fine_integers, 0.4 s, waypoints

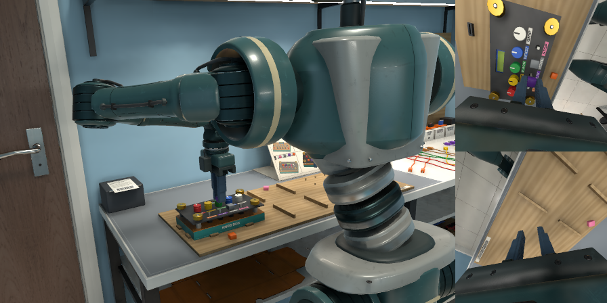R 356 -230 124, 0 0 -100, 68 73 0, 27. L 354 126 100, 0 0 -100, -100 1 0, 17. Base. Camera -488 539 448, 86 -45 -24, -48 -88 -6
35637,-23028,12400,-11560,-29171,12,2700,35432,12587,9951,-22097,22303,39,1747,0,0,0

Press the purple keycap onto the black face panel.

35640,-23021,12368,-11555,-29152,-12,2700,35362,12819,7656,-22233,22240,-60,49,-8,-1,0
